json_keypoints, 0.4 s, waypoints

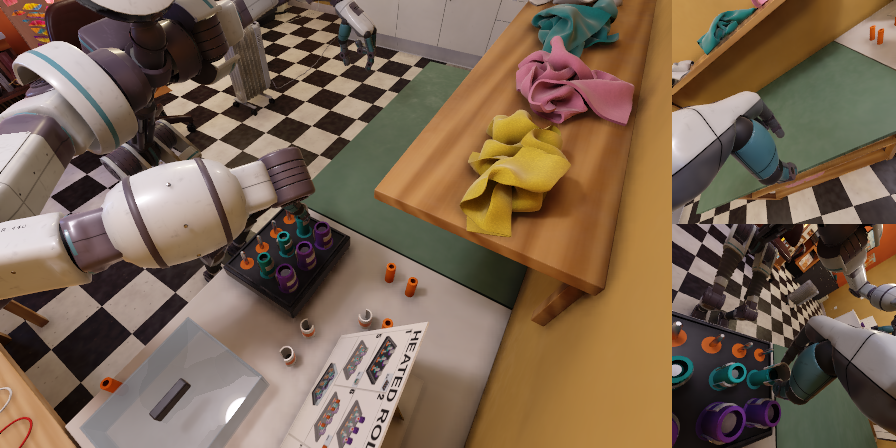R 607 -81 136, 16 27 -95, -85 53 1, 18, tips 21 31 153, 23 82 155, 9 56 79. L 490 447 240, 0 0 -100, -100 0 0, 34, tips 21 -21 153, 21 -95 155, 9 -54 93. Base. Camera 960 -480 722, -33 53 -78, 87 50 -3
{"right": {"points": [587.2, -113.8, 250.4, 622.6, -91.5, 136.4, 590.8, -71.4, 136.6], "thumb": [21.4, 30.6, 153.1], "index": [23.2, 81.6, 155.0], "middle": [8.9, 55.7, 79.0]}, "left": {"points": [490.0, 446.4, 359.9, 462.7, 446.9, 240.0, 516.4, 446.8, 239.8], "thumb": [21.3, -20.5, 152.9], "index": [21.3, -94.9, 154.8], "middle": [8.6, -54.2, 92.5]}, "base": [0.0, 0.0, 0.000]}

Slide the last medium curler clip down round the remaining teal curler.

{"right": {"points": [586.4, -114.4, 214.3, 615.5, -87.9, 100.3, 596.4, -75.9, 100.5], "thumb": [22.2, 42.2, 150.8], "index": [24.4, 70.5, 151.6], "middle": [8.9, 55.8, 79.0]}, "left": {"points": [490.3, 446.2, 359.8, 463.0, 446.7, 239.9, 516.5, 446.6, 239.7], "thumb": [21.4, -20.1, 152.9], "index": [21.4, -95.7, 154.8], "middle": [8.6, -54.5, 92.3]}, "base": [0.0, -0.1, 0.000]}
